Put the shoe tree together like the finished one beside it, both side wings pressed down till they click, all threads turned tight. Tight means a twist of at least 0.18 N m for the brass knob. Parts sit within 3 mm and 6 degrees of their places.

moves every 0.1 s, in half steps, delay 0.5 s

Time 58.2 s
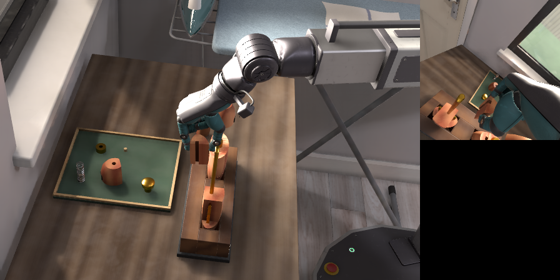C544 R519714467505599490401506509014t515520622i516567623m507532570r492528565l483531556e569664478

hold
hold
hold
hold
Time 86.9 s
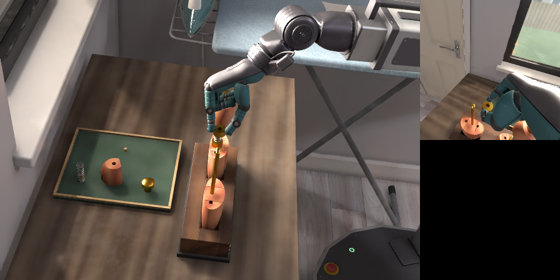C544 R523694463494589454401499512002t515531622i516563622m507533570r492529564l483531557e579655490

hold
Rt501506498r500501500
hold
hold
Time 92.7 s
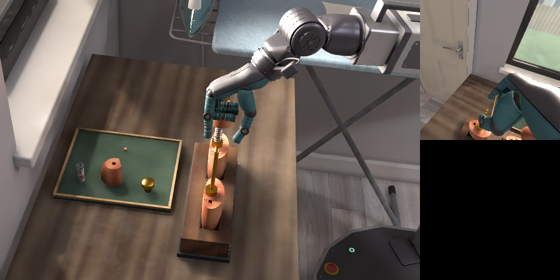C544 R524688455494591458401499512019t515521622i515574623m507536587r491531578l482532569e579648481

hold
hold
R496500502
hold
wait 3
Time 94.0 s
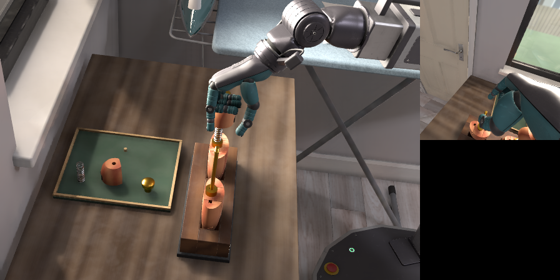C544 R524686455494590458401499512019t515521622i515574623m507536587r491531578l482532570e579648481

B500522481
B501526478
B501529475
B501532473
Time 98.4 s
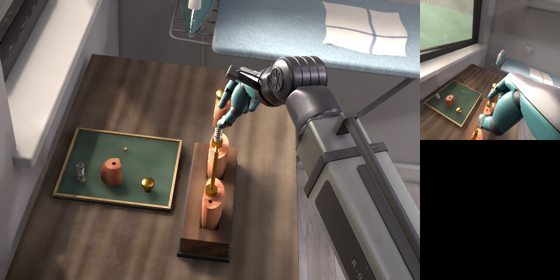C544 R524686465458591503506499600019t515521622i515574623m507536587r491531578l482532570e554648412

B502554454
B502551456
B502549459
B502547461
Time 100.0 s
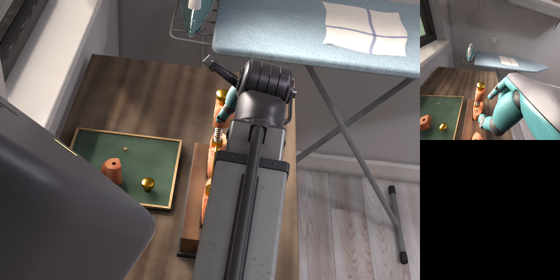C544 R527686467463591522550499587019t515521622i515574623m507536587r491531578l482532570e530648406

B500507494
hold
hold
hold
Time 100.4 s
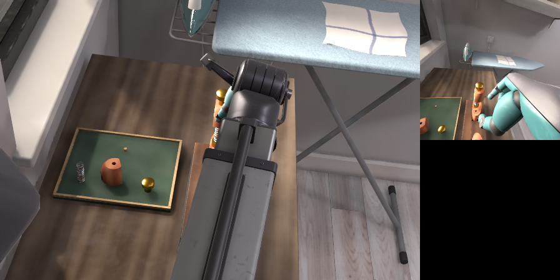C544 R527686467464591523554499584019t515521622i515574623m507536587r491531578l482532570e528648406

hold
hold
R486512505500494500500t500498500i500503500
R471524510500486500500
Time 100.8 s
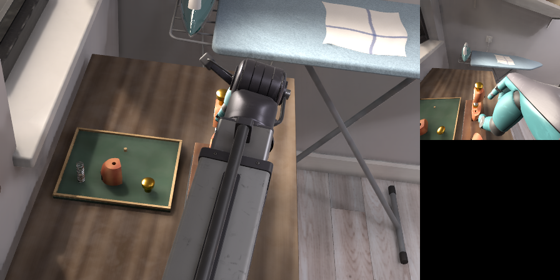C544 R527686467465591524554499584019t515521622i515574623m507536587r491531578l482532570e527648406

R453536516500478500500
R439546521500470502500
R422560526500462502500
R410568529500458502500
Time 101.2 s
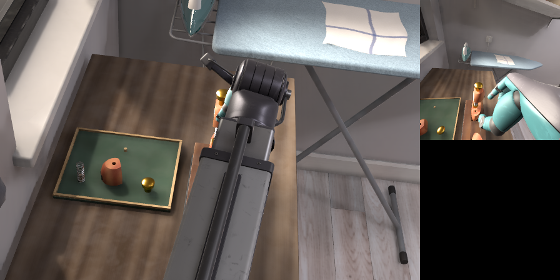C544 R526687467464591523553499585020t515520622i515574623m507536587r491531578l482532570e527648407

R404574530500456502500
R404574530500454502500
R402574530500452502500
R402574532500454502500
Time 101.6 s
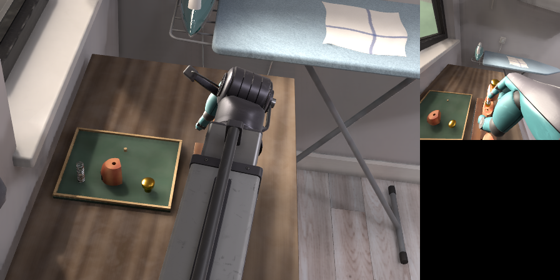C544 R511698472460591513531499595022t515519622i515576623m507536587r491531578l482532570e522656412

R402576532500454502500
R402576530500454502500
R402576530500454502500
R408572529500456502500
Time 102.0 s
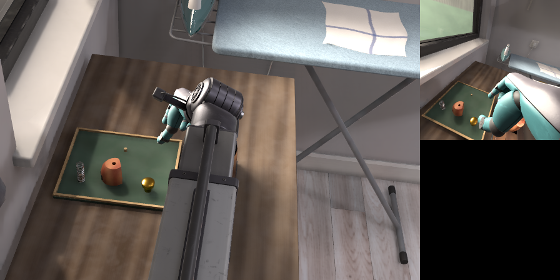C544 R492712477457590501502500600022t515519622i515576623m507536587r491531578l482532570e514669424

R418564525500462502500
R431554519500468502500
R449540514500476502500
R465528511500482502500
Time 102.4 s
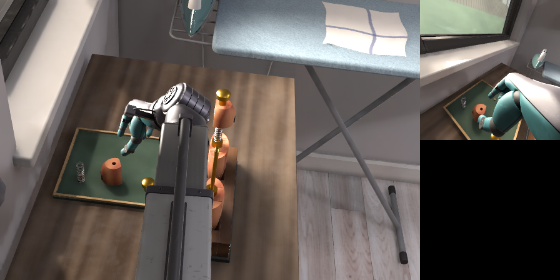C544 R471728483459590487469500595022t515519622i515576623m507536587r491531578l482532570e503683439

R484514505
R496504502
R502500500500500500500
hold
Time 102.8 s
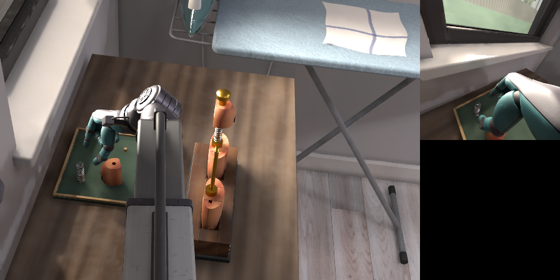C544 R455741487463590476446500584022t515519622i515576623m507536587r491531578l482532570e494693452

hold
hold
hold
R502498500
hold
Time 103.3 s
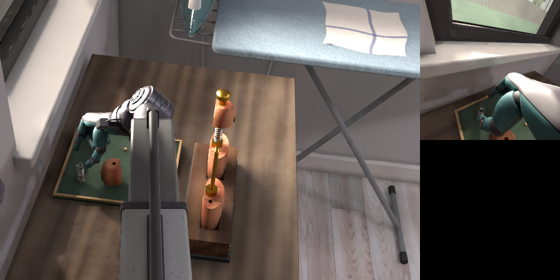C544 R454742488464590476444500583022t515519622i515576623m507536587r491531578l482532570e492695454

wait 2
R498506496t500504500i500496500
R493516492t500506500i500495500
R493526492i500495500
R496530496t500504500i500495500
R498526500t499500500i500498500
R500520500t500509498i501490499m500500498r500500498l501500499
R502512500t500501500i500498500m499500500r500500499l501500501
Rt500502500i500497500
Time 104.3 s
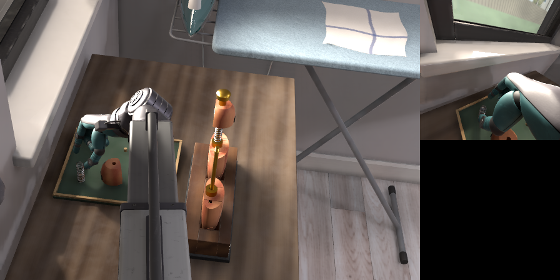C544 R453744487464590476444500583016t515523622i515573623m507536587r491531578l482532570e491698453

Rt500498501i499503500m500500501
hold
Rt500501500i500498500
Rt500505500i501495499
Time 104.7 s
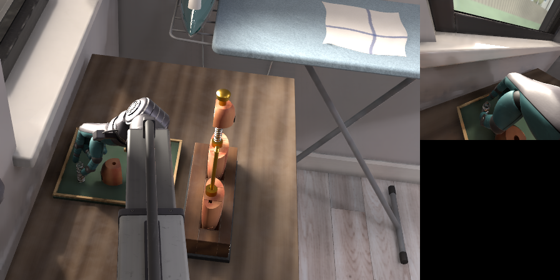C544 R452750486464590476444500583006t515529621i516565623m506536586r491531578l482532569e491702453

Ri501495499
Rt500505500
Rt500504500i500502501
Rt500505500i499503501
Rt500503499i499504501
Rt500507497i500497499m500499497r500499497l501500498
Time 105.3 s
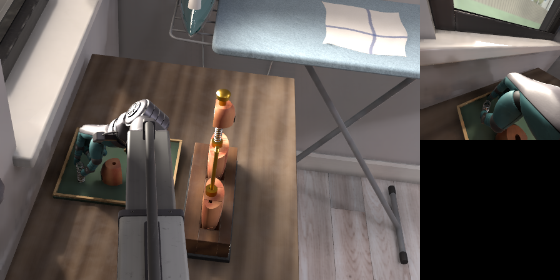C544 R452750486464590476444500583003t515531622i516562622m506536587r491531578l482532570e491702453

R500500500t501511495i501492498m500498496r500499496l501499496
Rt501512496i502489498m500498496r500499496l502499496
Rm500498496r500499496l502499496
Rm500498496r500499496l502500496
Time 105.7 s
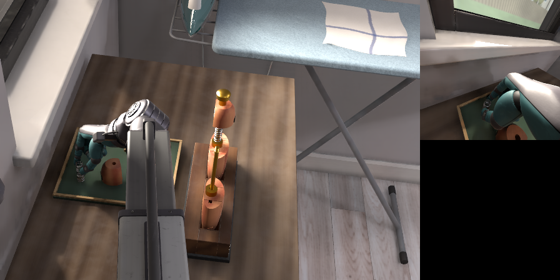C544 R452750486464590476444500583002t515534622i515565623m506536587r491531578l482532570e491702453

Rm500499496r500499496l501499496
Rm500499496r500499496l501499496
Rt502512496m501499496r500499496l500500497
R502496502m501499496r500499496l500500498
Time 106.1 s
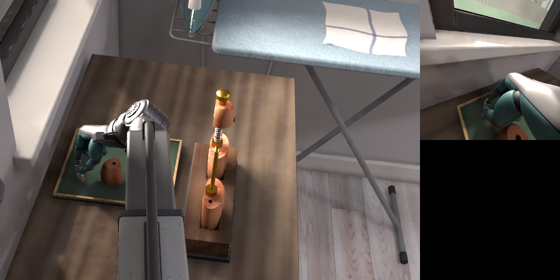C544 R452750486464590476444500583000t515537621i516563622m506534582r491530575l483531565e490702453

R502482502m500499496r500499496l500500498
R502466500m500500496r500500496l500501498
R506450500
R514438499m500500497r500500497
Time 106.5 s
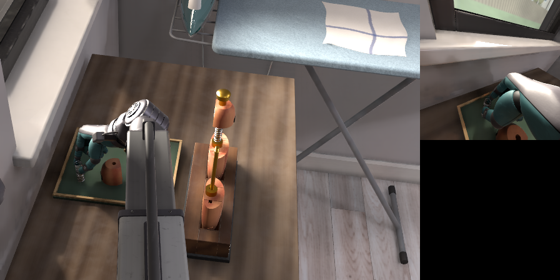C544 R452750486464590476444500583000t515536621i516562622m507532577r492529570l484530560e490702453

R534430493
R553428488502502500500m500501498r500500497
R573426484504504498500
R585420481504504498500
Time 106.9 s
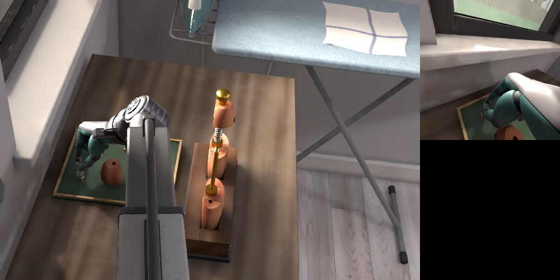C544 R452745486464590476444500583000t515537622i516562622m507532573r492528567l483531557e491696453

R593422481502504498500
R595424480502504498500
R597426478504504498500
R599428478504504498500
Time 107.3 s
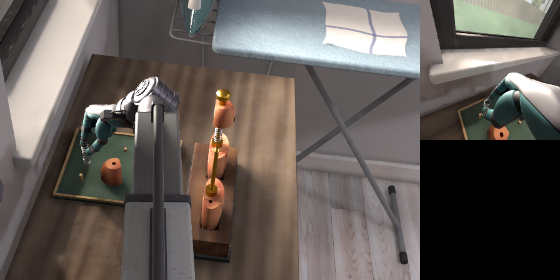C544 R460730484464591477445499583000t515537622i516562622m507532570r492528565l483531557e499683449

R601430478502504498500
R603432478502506498500
R602434476
R604436474498504500500
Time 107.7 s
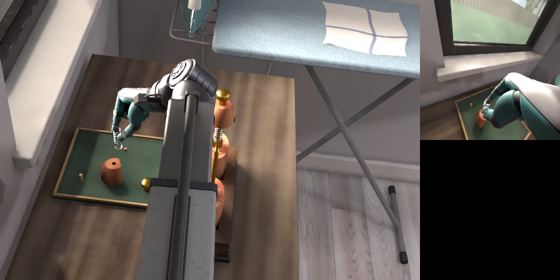C544 R482712479465592482448497585000t515537622i516562622m507533570r492528565l483531556e514669441

R602442470496504502500t503512495i500493498
R597450464496504502500
R585462461494504502500
R571474460492504505500
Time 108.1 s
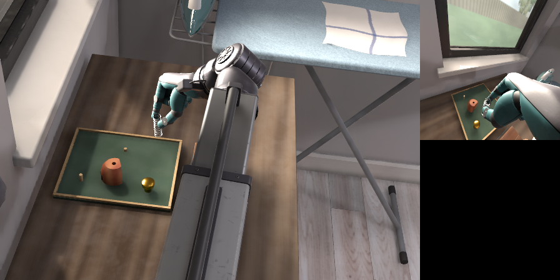C544 R503698474466593485451496587000t515537622i516562622m507533570r492528565l483531556e531656435

R549486466490502505500
R532494473492500505500
R517498485
hold
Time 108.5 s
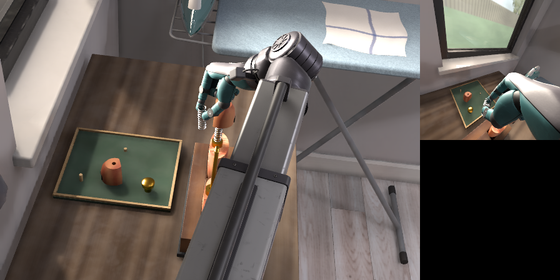C544 R522687466464592484454497589000t516537621i516562622m507533570r492528565l483531556e548648428

hold
hold
R500500502
hold
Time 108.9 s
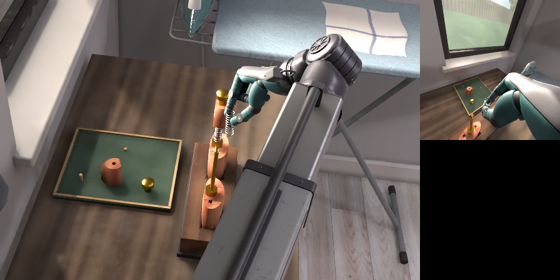C544 R530685460461590481455500590000t516537621i516562622m507533570r492528565l483531556e555646424

hold
hold
hold
hold
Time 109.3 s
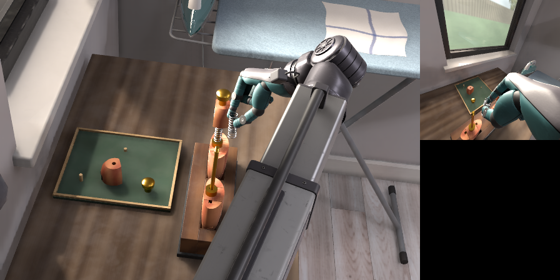C544 R530685460461590481455500589000t516537621i516562622m507533570r492528565l483531556e555646424

R500502502
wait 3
R494502494
R487506489502502502500
R483510485504502504500
R481510485506502506500
R483510487
R487508489502500504500
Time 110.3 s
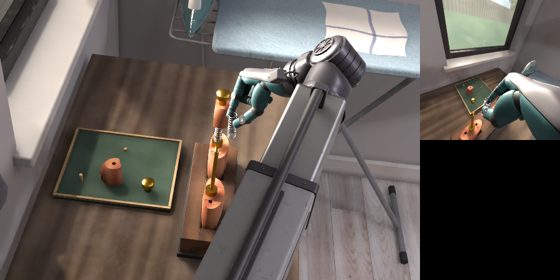C544 R530685460461590481455500589000t516537621i516562622m507533570r492528565l483531556e554646423

R491510493502500502500
R496514498
R500516500
R502514502
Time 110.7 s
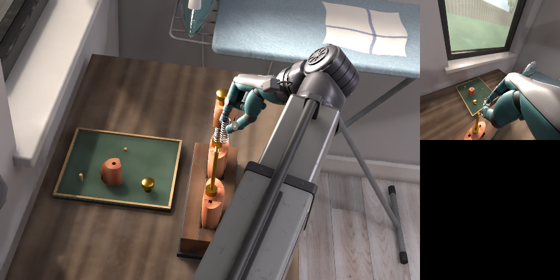C544 R525687457459590484457496590000t516537621i516562622m507533570r492528565l483531556e551649418

R502510502
hold
hold
hold
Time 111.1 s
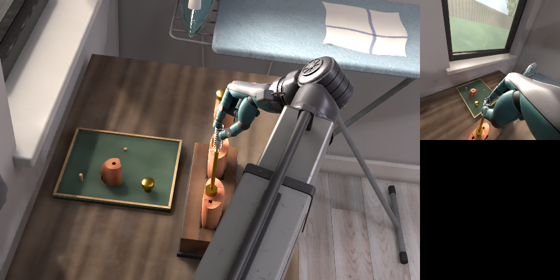C544 R524689455458589485457494590000t516537621i516562622m507533570r492528565l483531556e550652417

R502514500
R502532500
R502550502
R502562502
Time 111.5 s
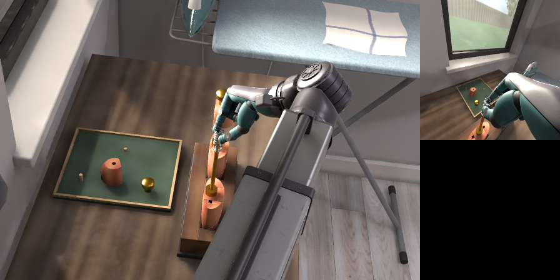C544 R524691455458589485457494590000t516537621i516562622m507533570r492528565l483531556e550653417

R502568502
R502570500
R502566500
R502558500
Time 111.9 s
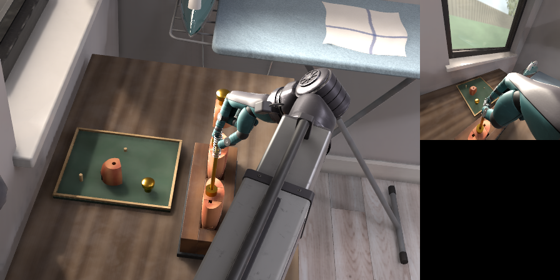C544 R524697455458589485457494590000t516537621i516563622m507533570r492528565l483531556e550658417

R502542502
R500530502
R500516502t501512495i501492498
hold
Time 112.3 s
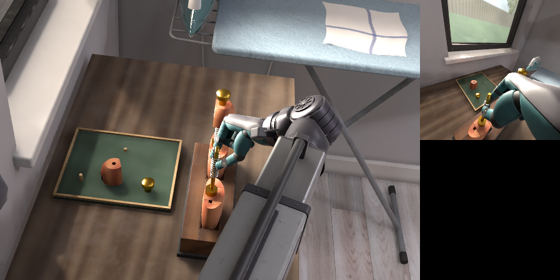C544 R524711455457589485457494590000t516537621i516563622m507533570r492528565l483531556e551670416

Rt500510496i501491498
hold
Rt500507498i501492499
Rt500502499i500497499r500500499
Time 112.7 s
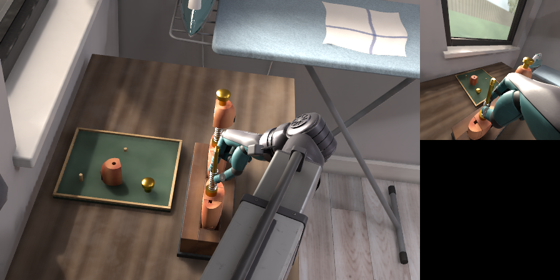C544 R524718455458589485457494590000t517538621i516563622m507533570r492528565l483531556e551676417

Rt500499500i500501500r500500499l499500500
Rr499500500l500500499
Rr499500500l501500500
Rt500499500i500501500r501500500l501500500
R504496502t500497500i500504500r501500500
R513484507t500489500i500509500m500500504r500500503l500500502
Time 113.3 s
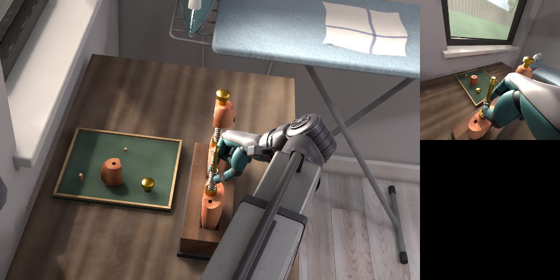C544 R524718455458589485457494590000t517537621i515564622m507533570r492528565l483531556e550676417

R523470512t499485500i500512500m500501506r499501506l500500508
R529458518t499484501i500514500m499502511l500499509
R532448524502498498500t499488501m500501505l499501507
R516442529509488491500i499504500m500500507r500501503l500500503
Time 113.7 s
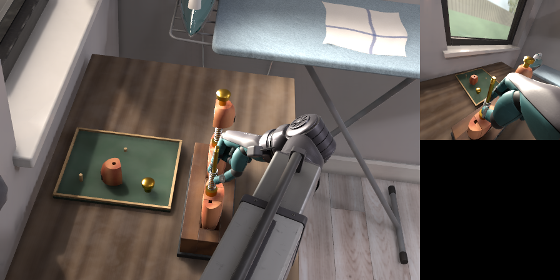C544 R524718455458589485457494590000t516536621i515565623m507533570r492528565l483531556e551676417

R493442535517476483500m500501506r500501503l500501502
R467446541524464474500i500498500m499502506r500501503l500501502
R447454544530458470500i500498500m500501503r500501503l500501502
R435474541530456474500m500501502r500501503l500501502
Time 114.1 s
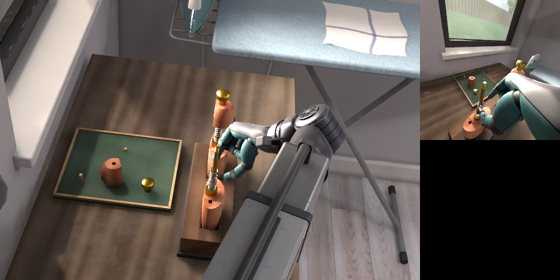C544 R529711458458590485457494590022t516520622i515580623m507534579r492529572l483530563e555669420

R427496536524456478500m500501501l500501505
R414524535519456482500
R405548536515456485500
R403566536509454487500l500500501
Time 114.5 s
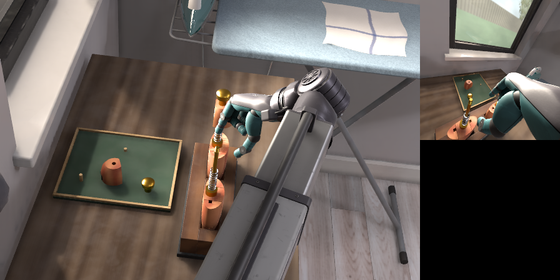C544 R525698467478597493435490575028t515515622i515581623m506535585r492531576l482532566e548656429

R402576534505452488500
R404584532501452488500
R408588529499452490500
R414590529498450494500
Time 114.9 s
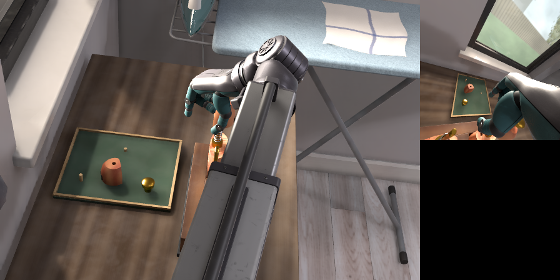C544 R510701474492600502415492552028t515515622i515580623m506536586r492531578l482532570e532657439

R420592528496450496500
R434584523496456500500
R449572518496462504500
R465554513496472504500
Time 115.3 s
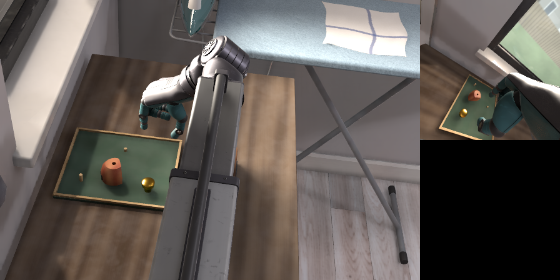C544 R487720482501600504401501515028t515515622i515580623m506536586r492531578l482532570e513670455

R477538510496482504500
R490520505498490502500
hold
hold
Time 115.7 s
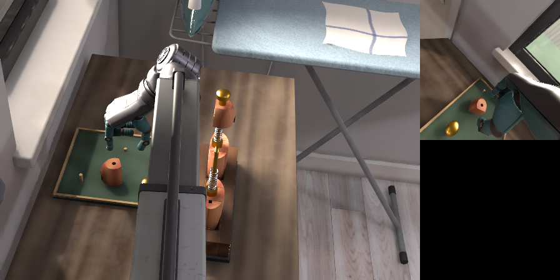C544 R474736487502600502401502485028t515515622i515580623m506536586r492531578l482532570e499686470

hold
R502498500
hold
R502498500
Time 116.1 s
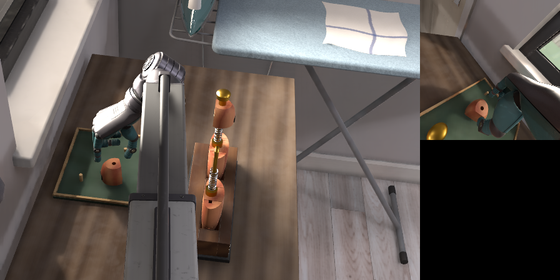C544 R469743489500600500404500473028t515515622i515580623m506536586r492531578l482532570e496691475

hold
R502498500
R502498500
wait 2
Rt500497501i501503500m500502504
Rt500490501i501511499m499510518
Rt500482500i504518497m498536533
Rt500480499i506519496m498557530
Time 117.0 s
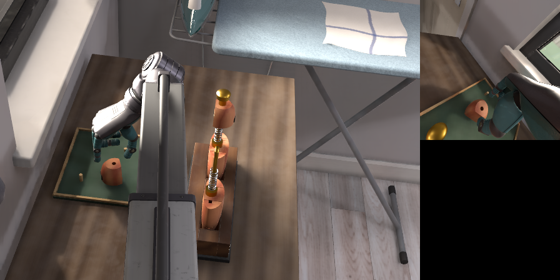C544 R469743488500600500404500473028t515515622i515580623m506536587r492531578l482532570e496691475

Rt500485499i506513497m500550517
Ri505506498m503534503
Rm502516500
Ri501500500
R502502500t500501500i500499501m501497500
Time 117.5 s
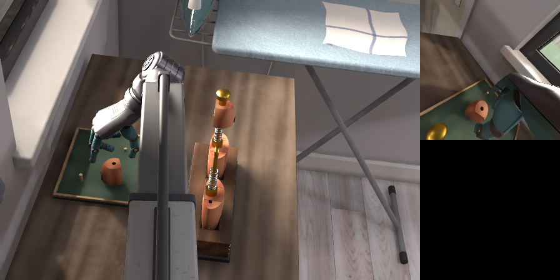C544 R469743488500600500404500473070t515498623i519598621m503570619r492531578l482532570e496691475

R500512500t500505500i500496502m501491500
R500524498t500508500i500493503m500489500
R498532498t500510500i500491503m500489500
R498536496t500511500i500490503m500489500
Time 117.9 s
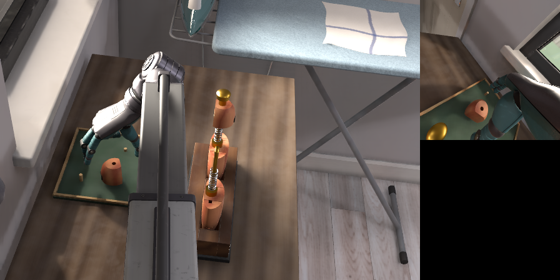C544 R469743488500600500404500473093t515490622i524603619m506604623r492531578l482532570e496691475

R500534496t500511500i500489502m500489500
R500526498t500510500i500489501m500495500
R500514500t500509500i500496500m500496500
R500504500500500502500i500497500
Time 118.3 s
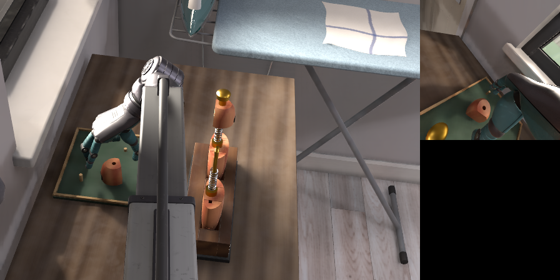C544 R468748488500600500404500473078t515500622i524595622m506591623r492531578l482532570e495694475

Rt500499500i500497500
Rt500499500i500497500
Ri500499500m500498500
Rt500510499i500496500m500494499r500499497l501500498
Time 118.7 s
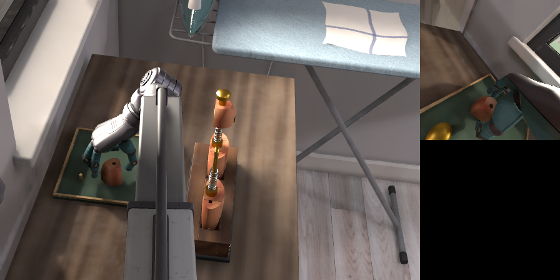C544 R468753488500600500404500473058t515511622i524584623m506583623r492531578l482532570e495699474

Rt500502500i500499500m500500499r500500499l500500501
Rm500502500l500500501
Rt500497500i500502500r500500501
hold
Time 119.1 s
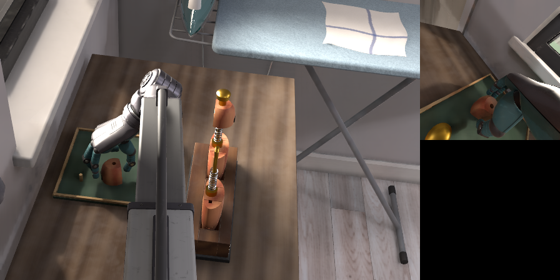C544 R468753488499600500404499473054t515512622i524581623m506581623r492531578l482532570e495700474

Rt500501500i500499500m500498500
R504500500t500505500i500496500m500495500
Rm500495500
Ri500497500m500495500
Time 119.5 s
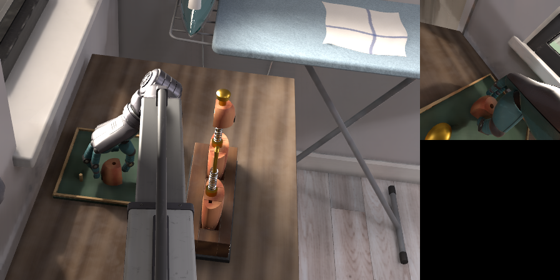C544 R468753488499600500404499473052t515514622i524581623m506581623r492531578l482532570e495700474

Ri500495500m500495500
Ri500494500m500495500
Rt500497500i500494500m500500499
Rt500501500i500498500m500499500
Rt501510498i500496499m500496499r500500498l501500499
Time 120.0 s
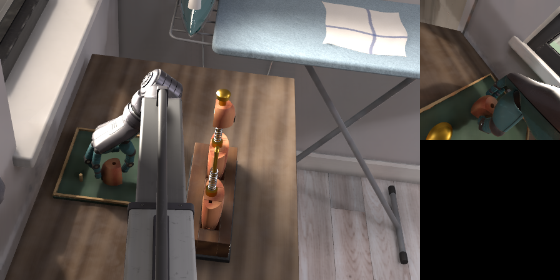C544 R468753488499600500404499473042t515519622i524577623m506575623r492531578l482532571e495700474

Rt501516496i499494499m500493498r500499496l502499496
Rt501512497i499495499
Rt501513497i499493499r500499496l502499496
Rr500499496l501499496
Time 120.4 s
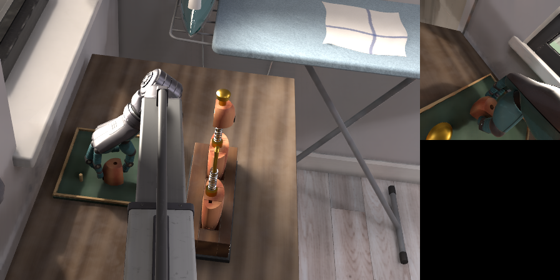C544 R468753488499600500404499473041t515517622i524572623m506574623r492531578l482532571e495700474

Rm500494499r500499496l501499496
Rr500499496l501499496
R502496500t501514497m500493498r500499496l501500497
R502482500500502500500i499492499r500499496l501500497
